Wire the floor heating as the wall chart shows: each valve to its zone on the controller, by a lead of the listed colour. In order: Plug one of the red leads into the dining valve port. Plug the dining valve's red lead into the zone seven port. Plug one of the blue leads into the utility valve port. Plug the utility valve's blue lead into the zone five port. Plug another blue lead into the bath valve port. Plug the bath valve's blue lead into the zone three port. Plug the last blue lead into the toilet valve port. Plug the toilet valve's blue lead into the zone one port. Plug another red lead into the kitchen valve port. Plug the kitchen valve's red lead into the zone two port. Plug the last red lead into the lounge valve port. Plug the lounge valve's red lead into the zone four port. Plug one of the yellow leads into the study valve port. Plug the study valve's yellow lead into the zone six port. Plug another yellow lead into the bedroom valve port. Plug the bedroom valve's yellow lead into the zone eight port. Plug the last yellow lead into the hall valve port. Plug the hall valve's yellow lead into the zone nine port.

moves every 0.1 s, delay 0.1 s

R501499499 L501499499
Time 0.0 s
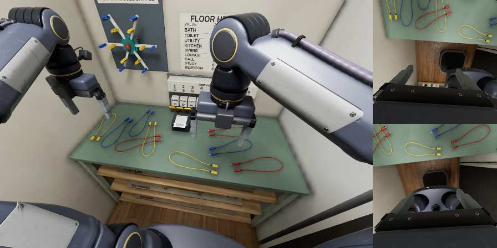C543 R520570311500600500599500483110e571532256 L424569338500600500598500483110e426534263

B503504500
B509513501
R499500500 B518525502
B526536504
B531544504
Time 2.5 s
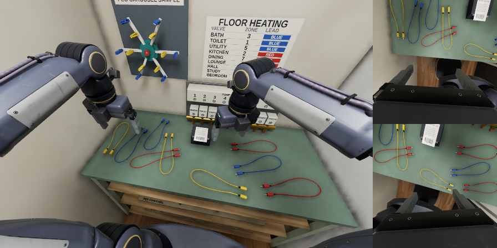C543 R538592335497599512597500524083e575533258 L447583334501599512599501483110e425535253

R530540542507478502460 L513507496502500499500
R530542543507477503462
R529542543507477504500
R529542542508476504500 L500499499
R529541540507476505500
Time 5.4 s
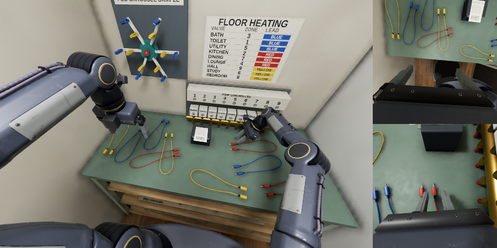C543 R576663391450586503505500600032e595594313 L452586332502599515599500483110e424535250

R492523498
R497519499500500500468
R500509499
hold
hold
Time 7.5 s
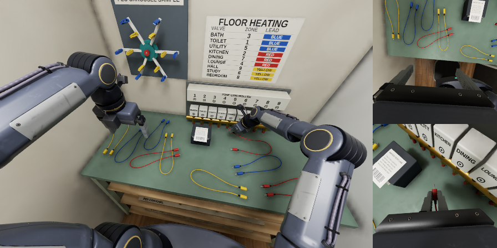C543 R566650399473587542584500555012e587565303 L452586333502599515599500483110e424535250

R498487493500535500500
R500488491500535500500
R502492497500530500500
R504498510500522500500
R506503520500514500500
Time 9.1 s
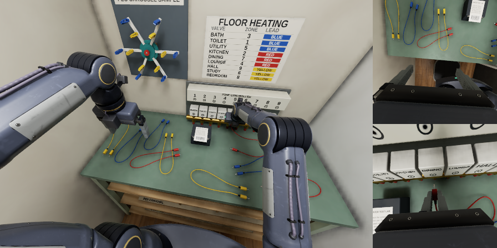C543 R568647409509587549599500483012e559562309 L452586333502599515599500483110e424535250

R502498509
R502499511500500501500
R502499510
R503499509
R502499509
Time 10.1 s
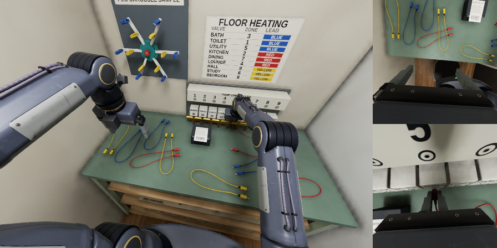C543 R570646419508587548599500483012e560572316 L452586333502599515599500483110e424535251

hold
R502499502
R501499498
R501499497
hold
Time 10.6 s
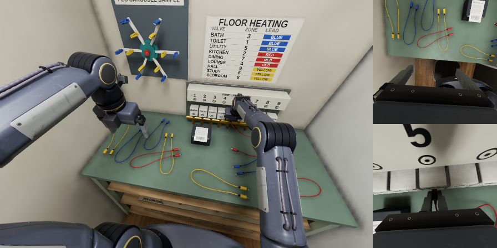C543 R570646419508587549599500483012e560572316 L452586333502599515599500483110e424535251

hold
R500499498500500500520
hold
hold
hold
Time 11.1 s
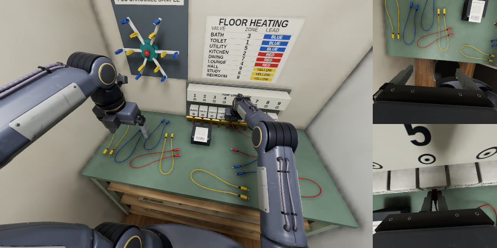C543 R570646419508587549599500483016e560571315 L452586332502599515599500483110e424535250

hold
hold
R500497498
R499487492
R498474485
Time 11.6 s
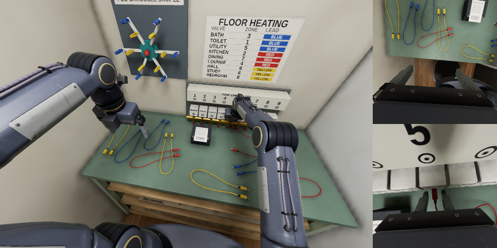C543 R570646418508587549599500483032e560571315 L452586332502599515599500483110e424535250

R496461478
R496454472500499500500
R499456468502492499500
R504464466503484499500
R509486469504475500500
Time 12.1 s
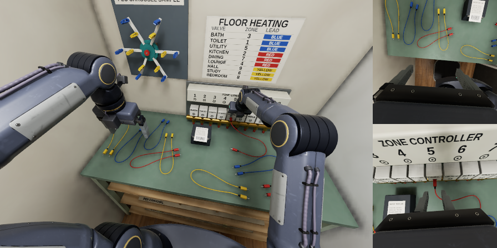C543 R569625405505586552600500491032e562554302 L452586332503599515599500483110e424535250

R512507475506468501500
R514519476507464502500
R514522475507463502500
R513522472507463503500
R512523469506464505500
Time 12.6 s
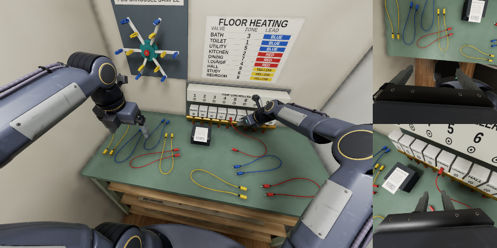C543 R574631392471580553587500549032e588552289 L452586333503599515599500483110e424535251

R510528469505465506500
R508535471505467506500
R501543480504475504500
R494548490502483503500
R489544498501490502500
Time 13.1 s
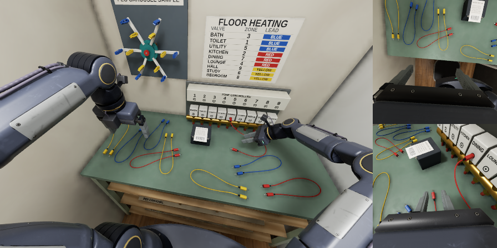C543 R577649379439572534549500587032e610570287 L452586333502599515599500483110e424535251

R490537501500495501500
R494520501500498500500
R498506500
hold
hold
R494510502
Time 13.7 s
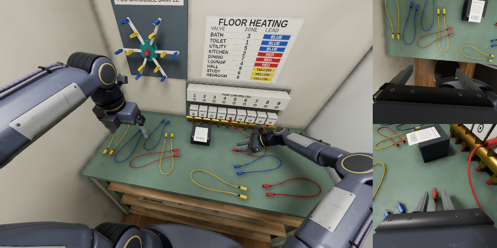C543 R574662379436571530542500591032e613581293 L452586333502599515599500483110e424535250

R489520503501499500500
R491524502
R497520501500500500468
R499513500
hold
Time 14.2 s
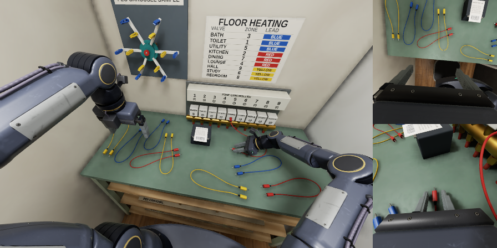C543 R571671380436571529542500591032e613587296 L452586333502599515599500483110e424535250

R500499499
hold
hold
R500496499
R501483499500501500500
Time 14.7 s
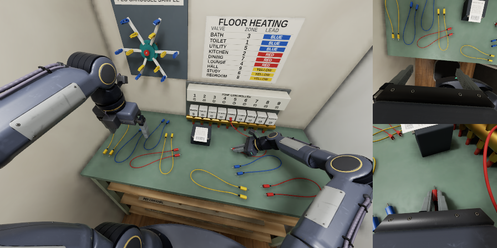C543 R571672380436571529542500591012e613588297 L452586333502599515599500483110e424535250

R502468498500502500500
R503454498500503500500
R504447498500505500500
R505442501500507500500
R506441506500511500500
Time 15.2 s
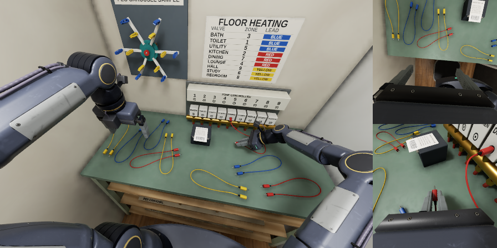C543 R573655380437571533546500589012e612576291 L452586333502599515599500483110e424535250

R508446515500520500500
R511452523500528500500
R515463527500533500500
R519475527500536500500
R523481523501538500500
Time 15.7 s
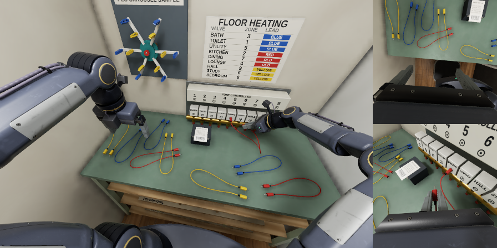C543 R578629389455571554577500564012e603559284 L452586333502599515599500483110e424535251

R525483517501537500500
R528483511500537500500
R528486508500535499500
R526490514500529499500
R520497521500520499500
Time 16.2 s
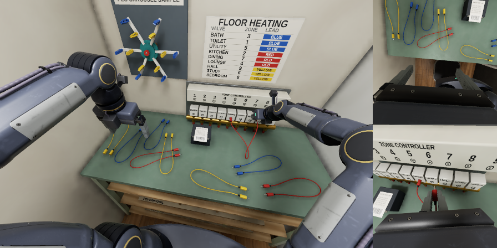C543 R592620398498571570600501502012e583547285 L452586333502599515599500483110e424535251

R514504526500511500500
R508506526
R505504521
R502501514
R502499507
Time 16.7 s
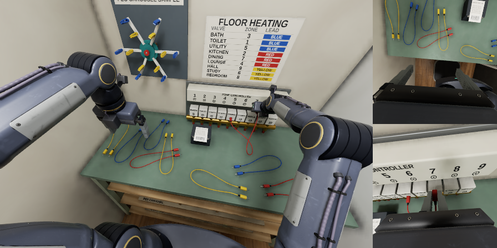C543 R598621410512571569599500483012e575553297 L452586333502599515599500483110e424535250

hold
hold
R499500499
hold
hold
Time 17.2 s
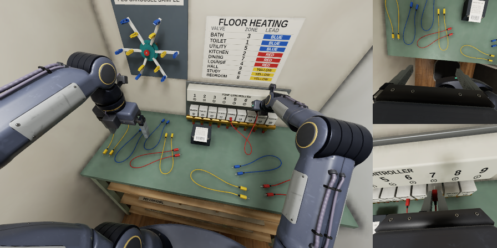C543 R599621413512571570599500483012e575555299 L452586333502599515599500483110e424535250

R501497503e495503505
R501495507500500499500e495506507
R501496509e498507508
R502498508
R502499509
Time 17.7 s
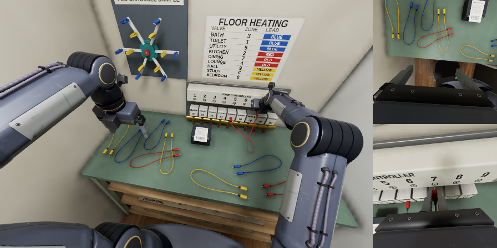C543 R599620415512571569599499483012e574556301 L452586333502599515599500483110e424535250

R502499509
R501499510
R501499510
hold
hold
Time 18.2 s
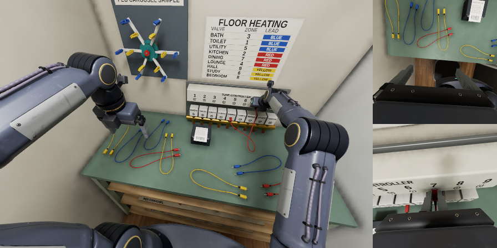C543 R600620420512572569599499483012e574561306 L452586333502599515599500483110e424535251

R500499500
R499499497
hold
R499499497
hold
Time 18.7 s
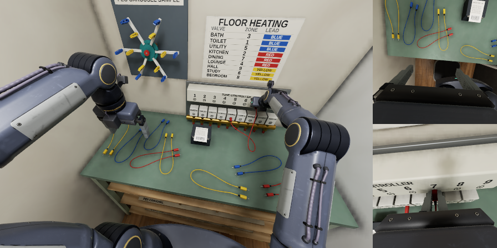C543 R600620419513571570599499483012e574560304 L452586333502599515599500483110e424535250

hold
R499499497500500500520
hold
hold
hold
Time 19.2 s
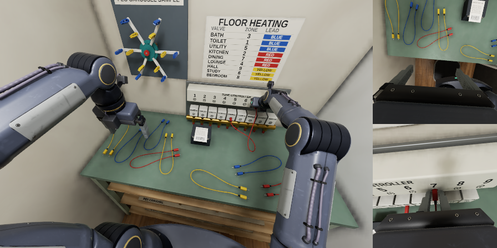C543 R600620419513571570599499483028e574560304 L452586332502599515599500483110e424535250

R499497497
R497488489
R494480478500497500500
R483481468499488501500
R472492465498478500500
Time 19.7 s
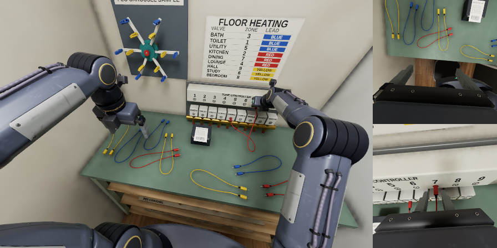C543 R598615413510571570599499487032e574555299 L452586332502599515599500483110e424535250

R466509469497470500500
R465524474497465500500
R467531473497463499500
R468533468497461499500
R471532462498461499500
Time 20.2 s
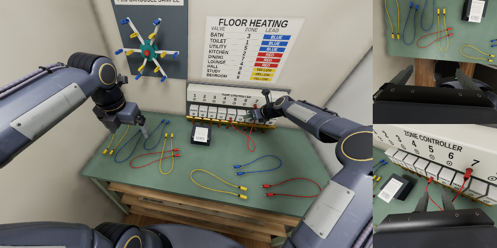C543 R580624397472574561590499543032e590552288 L452586333502599515599500483110e424535250

R477532457498462499500
R483532453498463499500
R488534449498462498500
R495534447498462498500
R500534447498462498500
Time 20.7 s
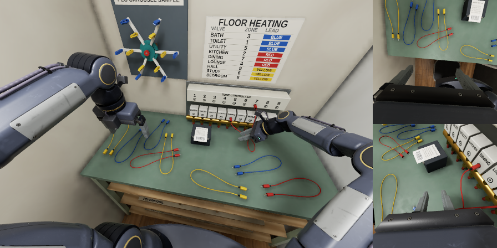C543 R571641374443577527542499591032e603561286 L452586333502599515599500483110e424535250

R503535451499465498500e510517506
R504537456499467497500
R501536470499475498500
R497531485500483499500
R496519494500491499500
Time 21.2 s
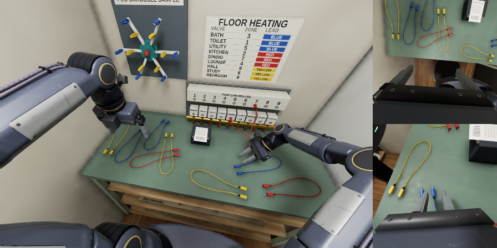C543 R572659353440580493488500599032e609570289 L452586333502599515599500483110e424535251

R498506498
hold
hold
R494509497
R489519496500500501500
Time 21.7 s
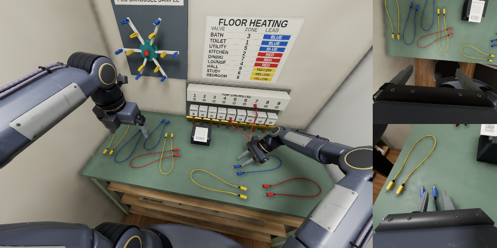C543 R571663352441580490483500599032e609573292 L452586333502599515599500483110e424535250

R491522497
R497520498500500500468
R499512498
hold
hold
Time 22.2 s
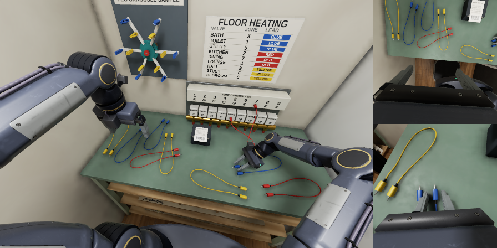C543 R568672351441580489483500598032e610578295 L452586333502599515599500483110e424535250

hold
hold
hold
hold
R500497500500501500500
R502486502500505500500
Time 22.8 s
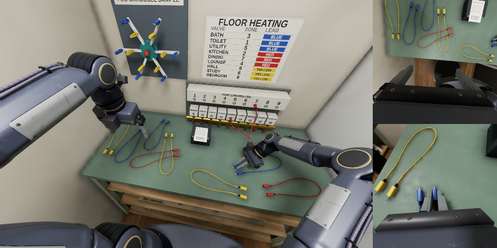C543 R568672351441580490483500599012e610578295 L452586333502599515599500483110e424535250

R502473505500510500500
R493465516500519500500
R482465529500527500500
R472471539500532500500
R467479544500533500500
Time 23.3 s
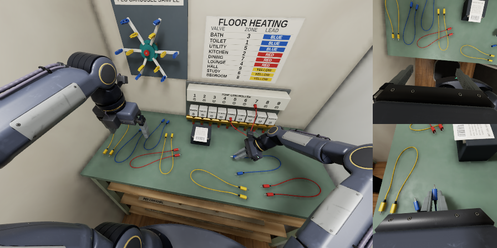C543 R564658360441580509515500599012e607569290 L452586333502599515599500483110e424535251

R465485547500534500500
R467487546501535500500
R473489542501535500500
R477488539501535500500
R480489536500536500500
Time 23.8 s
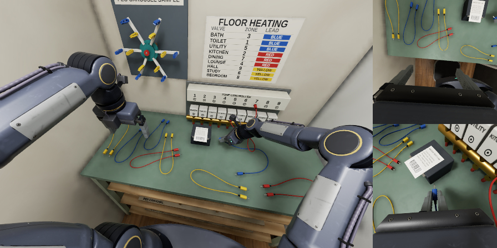C543 R547651384457580542571501571012e591560296 L452586333502599515599500483110e424535250

R483489531500535500500
R485489526500535499500
R488489522500535499500
R490489520501534499500
R492491518501532499500
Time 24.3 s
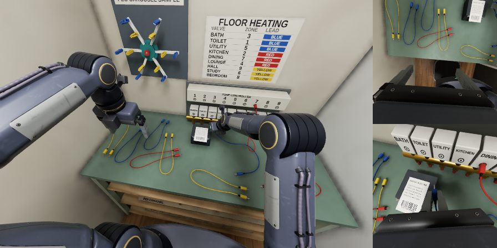C543 R539646399491580559599501514012e554552301 L452586333502599515599500483110e424535250

R497496522501524499500
R501501528500515499500
R505506529500507499500e485531520
R505506525
R504503519
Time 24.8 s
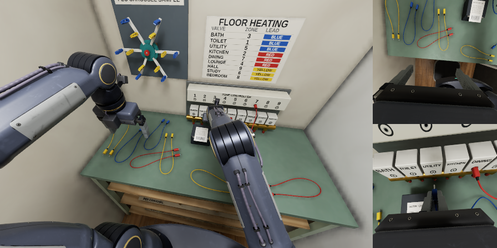C543 R538646412510580559598500483012e527564306 L452586333502599515599500483110e424535250

R504500513
R502499506
R501499502
R501499499
hold
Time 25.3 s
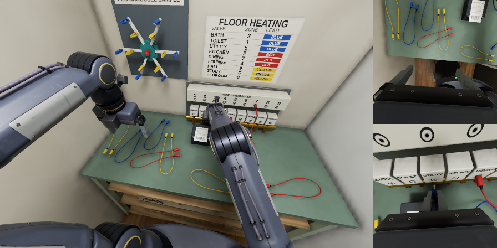C543 R539646418510580559599500483012e529570310 L452586332502599515599500483110e424535250

hold
R502498503
R502498507
R503499508
R502499508
R502499509
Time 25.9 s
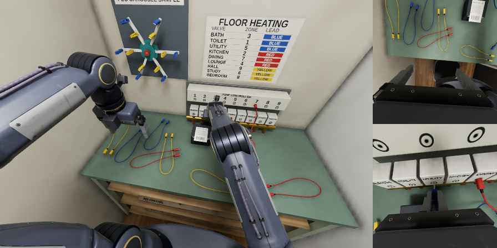C543 R540646420510580559599500483012e530572312 L452586333502599515599500483110e424535250

R502499509
R504499510
R504499510
hold
hold
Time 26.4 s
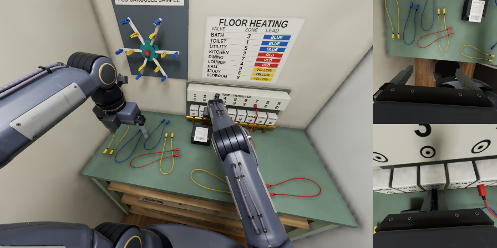C543 R540646425510581558599500483012e532577316 L452586333503599515599500483110e424535251

R502499500
R501499497
R501499496
hold
hold
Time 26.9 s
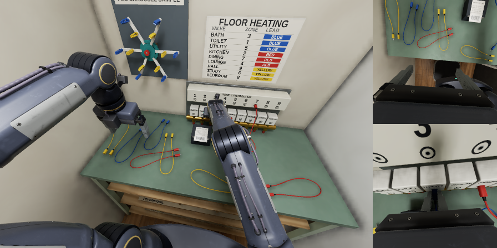C543 R540646424510580559599500483012e531576314 L452586333502599515599500483110e424535250

hold
hold
hold
R501499497499500500520
hold
